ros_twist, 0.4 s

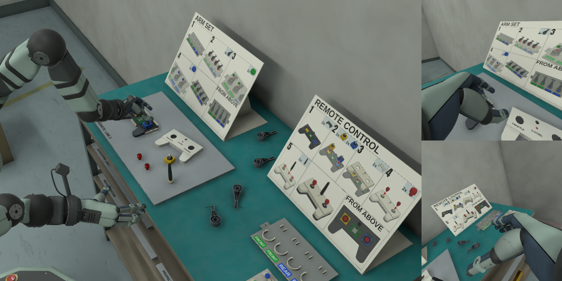R 510 -130 263, 41 82 -40, 86 -50 -13, 81, tips 13 -10 103, 18 89 104, 3 90 105, -11 90 102. L 505 367 124, 75 13 -64, 16 -99 -1, 26, tips 13 -13 104, 12 -66 105, 6 -37 62, -8 -34 55. Base. Camera 715 -875 1099, -1 75 -66, 100 1 0

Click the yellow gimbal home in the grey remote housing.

right_twist: {linear: {x: 0.000, y: 0.000, z: 0.000}, angular: {x: 0.00, y: 0.00, z: 0.00}}
right_gripper: {position: 0.081}
right_thumb: {thumb_x: 0.000, thumb_y: 0.000, thumb_z: 0.000}
right_index: {index_x: 0.000, index_y: 0.000, index_z: 0.000}
right_middle: {middle_x: 0.000, middle_y: 0.000, middle_z: 0.000}
right_ring: {ring_x: 0.000, ring_y: 0.000, ring_z: 0.000}
left_twist: {linear: {x: 0.073, y: -0.147, z: -0.011}, angular: {x: -0.03, y: 0.08, z: -1.13}}
left_gripper: {position: 0.026}
left_thumb: {thumb_x: 0.000, thumb_y: 0.000, thumb_z: 0.000}
left_index: {index_x: 0.000, index_y: 0.000, index_z: 0.000}
left_middle: {middle_x: 0.000, middle_y: 0.000, middle_z: 0.000}
left_ring: {ring_x: 0.000, ring_y: 0.000, ring_z: 0.000}
cmd_vel: {linear: {x: 0.000, y: 0.000}, angular: {z: 0.000}}
